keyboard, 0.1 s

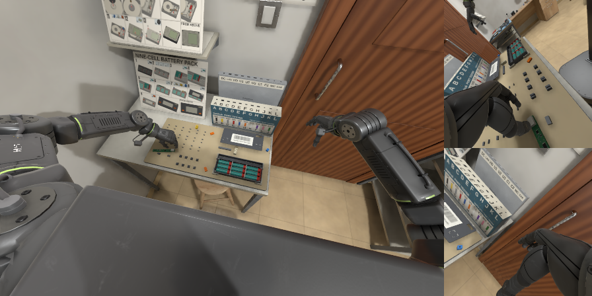R 356 479 341, 0 100 0, 7 0 100, 81, tips 13 -10 103, 18 89 104, 3 89 105, -11 90 102, -24 88 86. L -250 635 372, -4 100 -1, -100 -4 0, 18, tips 13 -18 105, 13 -61 106, 5 -36 63, -9 -33 55, -18 -32 50. Base. Head 12 60. Camera 694, 0 87 50, 100 0 0

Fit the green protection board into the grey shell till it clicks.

-
